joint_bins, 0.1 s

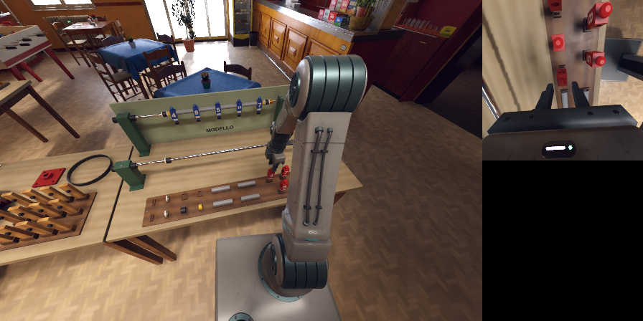R joints 5 25 -3 121 2 34 73, 479 -55 143, 0 0 -100, -99 -13 0, 36. Torso joints 537. Base. Camera 1 143 765, 65 -6 -76, -9 -100 0

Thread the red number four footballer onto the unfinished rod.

129 133 128 129 129 122 127 84 128 128 128 128
